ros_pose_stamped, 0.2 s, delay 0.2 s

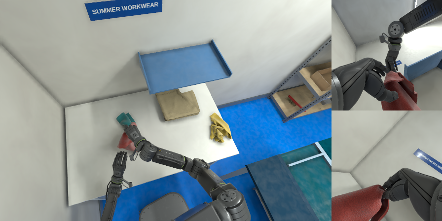R 601 15 302, 60 12 -79, 77 16 61, 3, tips 9 34 105, 18 48 107, 3 51 108, -11 40 102, -23 42 92. L 503 75 216, 77 -64 -9, -7 6 -100, 51, tips 13 -8 105, 18 -71 105, 3 -71 105, -10 -72 102, -23 -74 92. Base. Camera 219 26 1214, 39 -26 -88, -46 -89 6
right_pose: {position: {x: 0.6013, y: 0.0145, z: 0.3018}, orientation: {x: 0.597, y: 0.734, z: 0.251, w: 0.204}}
right_gripper: {position: 0.0032}
right_thumb: {thumb_x: 0.0088, thumb_y: 0.0336, thumb_z: 0.1049}
right_index: {index_x: 0.0184, index_y: 0.0480, index_z: 0.1066}
right_middle: {middle_x: 0.0030, middle_y: 0.0509, middle_z: 0.1077}
right_ring: {ring_x: -0.0107, ring_y: 0.0399, ring_z: 0.1023}
right_little: {little_x: -0.0233, little_y: 0.0415, little_z: 0.0921}
left_pose: {position: {x: 0.5032, y: 0.0753, z: 0.2163}, orientation: {x: -0.313, y: 0.668, z: -0.610, w: 0.288}}
left_gripper: {position: 0.0511}
left_thumb: {thumb_x: 0.0129, thumb_y: -0.0075, thumb_z: 0.1046}
left_index: {index_x: 0.0176, index_y: -0.0713, index_z: 0.1053}
left_middle: {middle_x: 0.0034, middle_y: -0.0711, middle_z: 0.1050}
left_ring: {ring_x: -0.0104, ring_y: -0.0719, ring_z: 0.1022}
left_little: {little_x: -0.0235, little_y: -0.0742, little_z: 0.0920}
base: {forward: 0.0000, left: 0.0000, turn_left: 0.000}

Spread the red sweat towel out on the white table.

right_pose: {position: {x: 0.6006, y: 0.0142, z: 0.3020}, orientation: {x: 0.597, y: 0.734, z: 0.251, w: 0.205}}
right_gripper: {position: 0.0000}
right_thumb: {thumb_x: 0.0146, thumb_y: 0.0555, thumb_z: 0.0961}
right_index: {index_x: 0.0170, index_y: 0.0356, index_z: 0.1017}
right_middle: {middle_x: 0.0041, middle_y: 0.0412, middle_z: 0.1033}
right_ring: {ring_x: -0.0106, ring_y: 0.0401, ring_z: 0.1021}
right_little: {little_x: -0.0232, little_y: 0.0415, little_z: 0.0921}
left_pose: {position: {x: 0.5015, y: 0.0499, z: 0.2254}, orientation: {x: -0.386, y: 0.620, z: -0.578, w: 0.364}}
left_gripper: {position: 0.0483}
left_thumb: {thumb_x: 0.0129, thumb_y: -0.0089, thumb_z: 0.1045}
left_index: {index_x: 0.0176, index_y: -0.0696, index_z: 0.1053}
left_middle: {middle_x: 0.0034, middle_y: -0.0698, middle_z: 0.1050}
left_ring: {ring_x: -0.0104, ring_y: -0.0704, ring_z: 0.1022}
left_little: {little_x: -0.0235, little_y: -0.0724, little_z: 0.0920}
base: {forward: -0.0001, left: 0.0000, turn_left: 0.000}
